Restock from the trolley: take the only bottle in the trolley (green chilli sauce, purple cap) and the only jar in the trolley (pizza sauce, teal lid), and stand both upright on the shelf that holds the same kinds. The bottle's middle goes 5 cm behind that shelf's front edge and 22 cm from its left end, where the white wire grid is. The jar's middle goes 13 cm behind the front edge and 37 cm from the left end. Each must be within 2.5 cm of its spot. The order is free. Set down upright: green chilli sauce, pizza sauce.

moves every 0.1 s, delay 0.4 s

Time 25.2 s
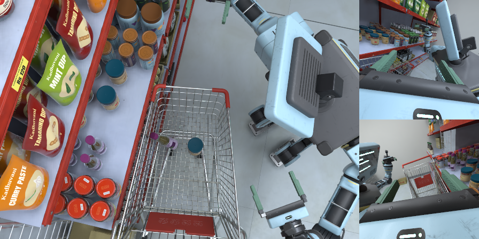C577 R517773400479506402403507522110e550843470 L562779272468507594594489533110e619841223

hold
R500497500 L501497500
R501490501e495493497 L501489501e504488498
R502481501e493486495 L501481501e506478498
R501475500e493479496 L501475500e505472499
R500478500500500500500e496480497 L500477500e504475500
R499480500e497481498 L500480500e504477500
R499482500e498483498 L499483500e504480501
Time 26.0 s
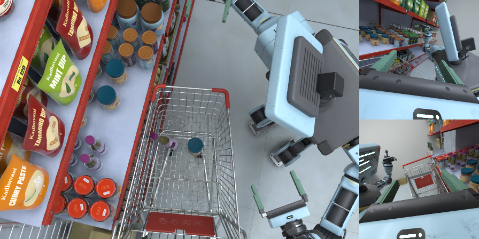C577 R517770401479506402403507522110e549841470 L562775272468507594594489533110e619839222

R500482499e498483497 L499483499e504480501
R500486499e498487496 L499487499e505483501
R499494499e497495496 L499495499e504491500
hold
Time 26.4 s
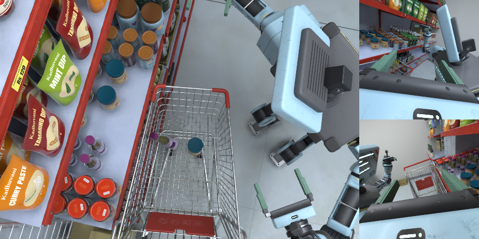C577 R517760401479506402403507522110e547832469 L562766272468507594594489533110e621827222

hold
R500499500
hold
hold
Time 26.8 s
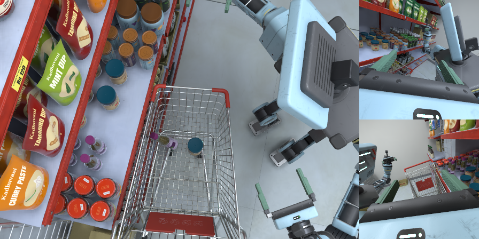C577 R517756400479506402403507522110e546827467 L562761272468507594594489533110e623821223

hold
R499501499
R499502498500499500500 L500500500
R498502498500498500500
R497502497500498500500e497501497
R497503495500498500500e495502495
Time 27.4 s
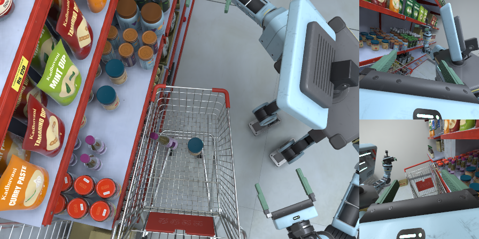C577 R516756400479506402403507522110e545827467 L562761272468507594594489533110e623821222

R496505494500497500500e495502495
R495506493500496500500e496503495
R495506492500496500500e495504494
R495506491500495500500e494503494
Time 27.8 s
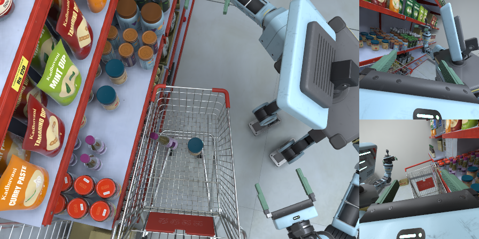C577 R515757399481506402402507519110e545827466 L562761272468507594594489533110e623821222

R495507489500495500500e494504493
R494507488499495500500e493504492
R494508486500494500500e492505491
R495509484500493500500e491504490
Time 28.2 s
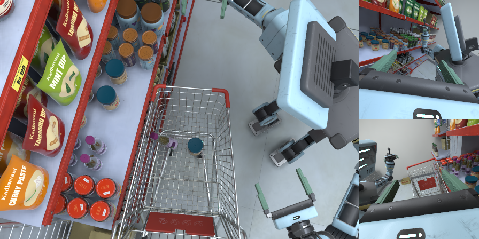C577 R514759396486506401401507514110e543829464 L562761272468507594594489533110e623821223

R495509482500492501500e491504489
R495509481500492501500e491503489
R496509479500492501500e490504487
R497510477500491501500e489504486
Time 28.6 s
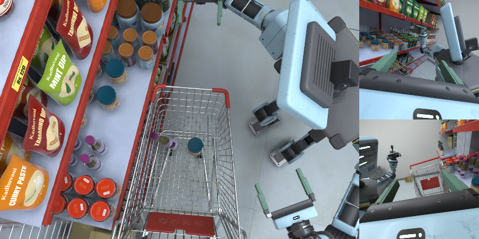C577 R511763390496506400400507505110e540831461 L562761272468507594594489533110e623821222

R498510475500491501500e489504485
R500510473500490502500
R502510472500490502500
R502510470500490502500
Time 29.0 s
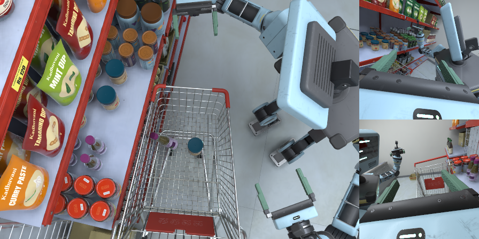C577 R509767381508506401400505492110e535832456 L562761272468507594594489533110e623821222

R504510468500489503500
R506511467500489503500e487498481
R508511467501489503500e488495483
R510511466501489504500e487494481
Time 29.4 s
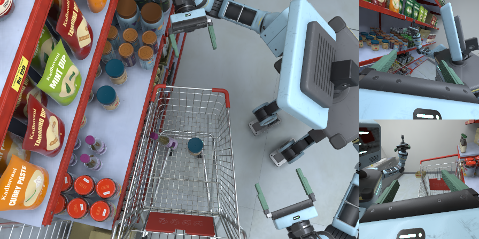C577 R508771371521507402402503479110e530833449 L562761272468507594594489533110e623821222

R511511465501488504500e487493480 L500500500
R513513465502488504500e488491481
R515513466502489505500e488490480
R516514466502489505500e489489480
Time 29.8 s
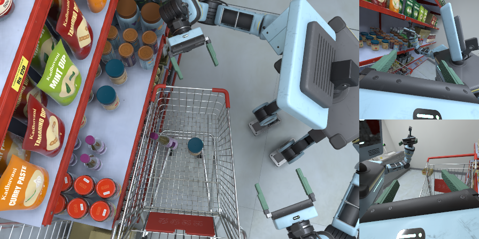C577 R511776355539509408408499461110e524832441 L562761272468507594594489533110e623821222

R518515467503489505500e489487480
R519516468503489506500e490486480
R519517470504489506500e490484480
R519518472504490507500e491483481
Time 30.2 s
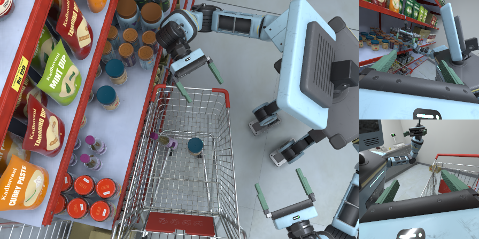C577 R517782339554515417417494445110e519828432 L562761272468507594594489533110e623821222

R518520474504490507500e492482481
R518521476504490507500e493481482
R517522478505491507500e494480482
R516523481505492508500e495480483
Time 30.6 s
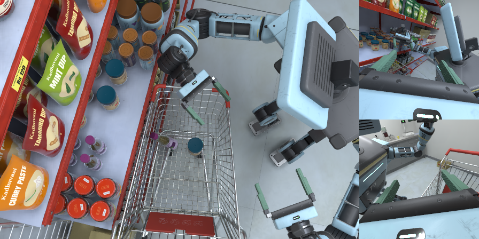C577 R524788326564523427427491433110e514822422 L562761272468507594594489533110e623821223

R513523484505492508500e496479485
R511524486505492508500e497479485
R509525488506493508500e498478486
R506525491506494508500e499478488
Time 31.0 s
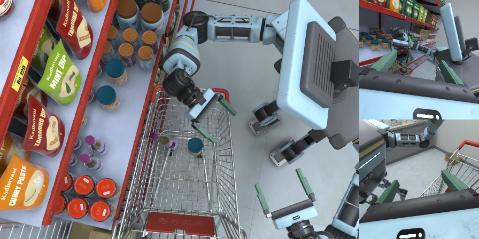C577 R532798314572536441440489421110e511814414 L562761272468507594594489533110e623821222

R503524493505495508500e500479490
R501524495505495508500e500480488
R499524498506495509500e501478491
R496523500506496509500e502479491 Le500500499
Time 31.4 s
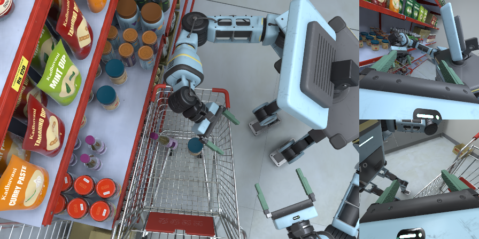C577 R537809308573549453451489413110e509805407 L562761272468507594594489533110e623821223

R493519501505496508500e502479492
R492520503506497508500e503481492
R491518504505497508500e504479494
R489517505505498507500e504481495
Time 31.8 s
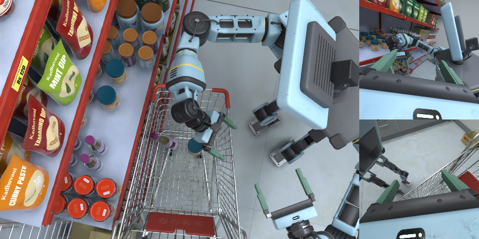C577 R537820306570562463460491409110e509796403 L562761272468507594594489533110e623821223

R488514506505498507500e504483495
R487511507504498507500e504483496
R487512508504499506500e504485497
R487509507504499506500e504487498
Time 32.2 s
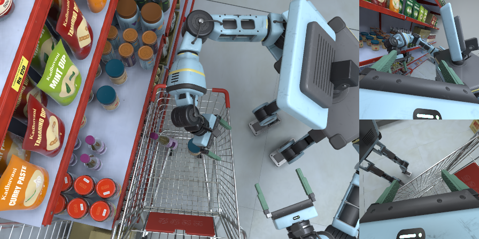C577 R534828307564572471465494407110e510787399 L562762272468507594594489533110e623821222

R487508507504499506500e504488497
R488507508503499505500e504488498
R489505507503499505500e504489498
R490504506503500504500e503492499
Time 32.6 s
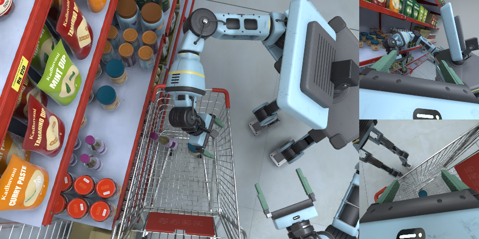C577 R529833310558578477467496406110e512780397 L562761272468507594594489533110e623821222

R491504505502500503500e503492500
R492503505501500503500e502493498
R494502504501500502500e502495499
R496501503501500501500
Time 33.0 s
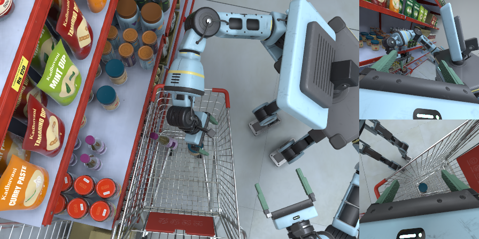C577 R523836313551584482469499405110e514775396 L562761272468507594594489533110e623821222

R498500501501500501500
R499500500
hold
hold
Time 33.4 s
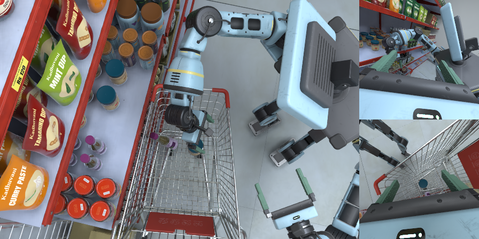C577 R520837315548586484469500405110e515772396 L562761272468507594594489533110e623821222

R499507501e497507502
R499515502e494515503
R497525503
R495535504
R494545505
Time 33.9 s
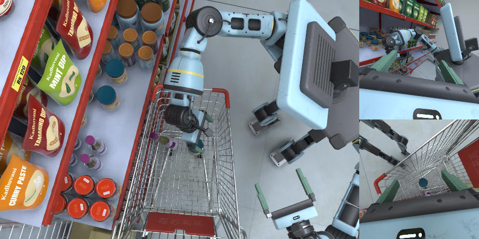C577 R520837315548587484469500405110e515772396 L562761272468507594594489533110e623821222

R493551505
R492553506e495527495
R493553506500499500497e497526494
R493553505e498528493
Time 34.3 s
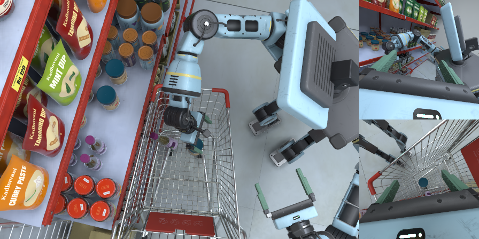C577 R518848317548586484469500405110e512779396 L562761272468507594594489533110e623821222

R493554505e499531493
R493554506e500533493
R493553506e502533492
R493547505e503531492
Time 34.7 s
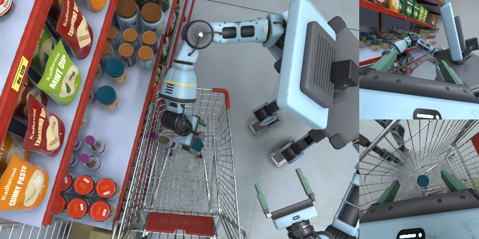C577 R515868319548586484469500405108e510792394 L562761272468507594594489533110e623821222

R494539504e504527493
R497528502e504520496
R497518501e503512496
R499509501
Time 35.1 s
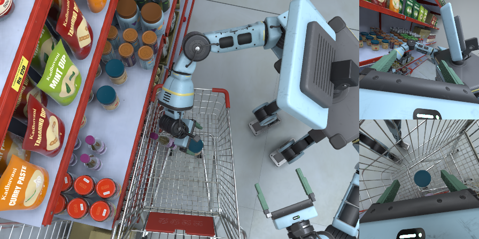C577 R512892321548586485469501405107e510806390 L562761272468507594594489533110e623821222

hold
R500500500
hold
R500501500
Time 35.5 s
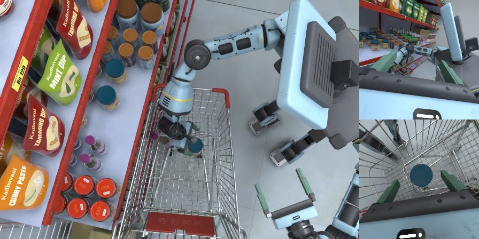C577 R510908323548587485469501405107e512816388 L562761272468507594594489533110e623821222

R501504499
R502510498499500500497
R505518497
R506524496500500500497
R507527496
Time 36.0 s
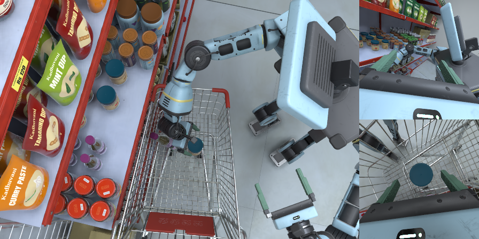C577 R510908323548587485469500405107e512816387 L562761272468507594594489533110e623821222

R508526496500500500492
R507524497
R506520497499500500496
R504513499
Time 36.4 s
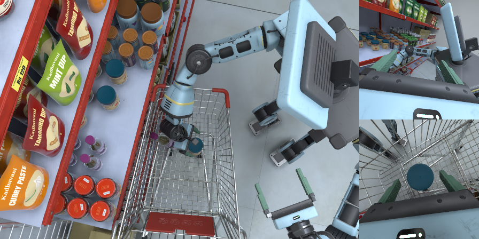C577 R512916322548587484469500405101e513822385 L562761272468507594594489533110e623821222

R503507500500500500460
R501504500500500501460
R501502500500500500460
R500502500500500500490
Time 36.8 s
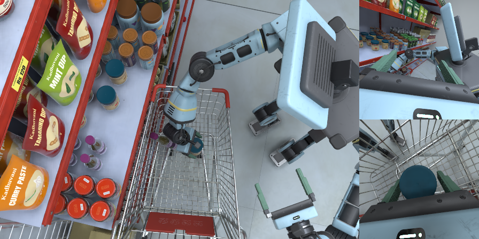C577 R514925321548586484469500405089e517830381 L562761272468507594594489533110e623821222

R500502500500500500490
R500502500500500500490
hold
hold
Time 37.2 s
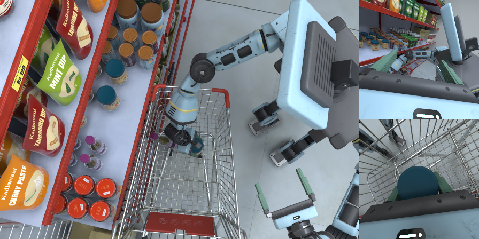C577 R515928320548586484469500405070e517831381 L562761272468507594594489533110e623821222

hold
R499496500500502500500
R498488500500504500500
R495475500500507501500e488475512
R493464501500510500500e486467517
R491455502500514500500
R490453502500516500500
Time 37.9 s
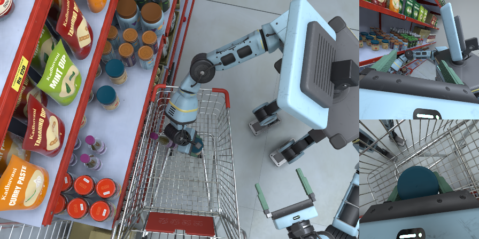C577 R515928320548586484468500405069e517831381 L562761272468507594594489533110e623821222

R490457501500516500500
R490462501500516499500e495476524
R490465502500517499500e497478525
R490468502500518500500e498478522
